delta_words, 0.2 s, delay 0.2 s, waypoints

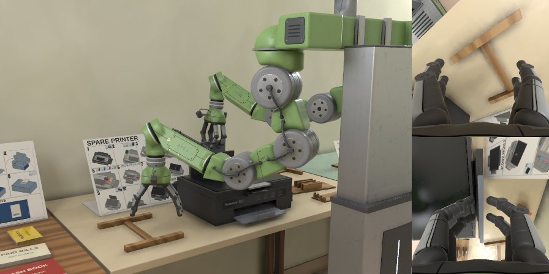R 26 340 1774, -10 99 -1, -57 -5 82, 22, tips 19 -19 147, 18 19 146, -18 19 146, -18 -19 146. L -156 475 1354, 0 100 0, -100 0 0, 126, tips 19 74 147, 18 -74 146, -18 -74 147, -18 74 147. Base. Camera 567, 0 17 99, 100 0 0

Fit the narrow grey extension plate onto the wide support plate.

R right 1 up 26 tipaway 0 open 27t500484500i500515500m500515500r500484500 L right 0 close 1t500500500i500500500m500499500r500500499
